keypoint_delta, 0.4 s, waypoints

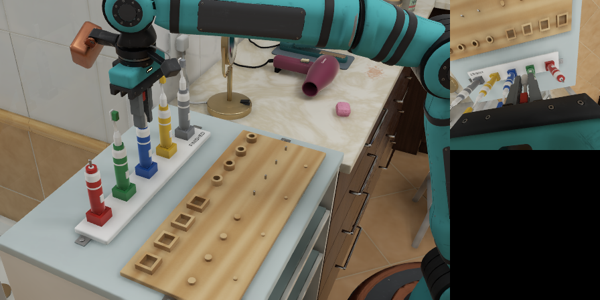R -149 531 851, 1 100 0, -45 1 -89, 14. Camera 735, 1 58 82, 100 -1 0

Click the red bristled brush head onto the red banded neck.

R412515446493499486505499511
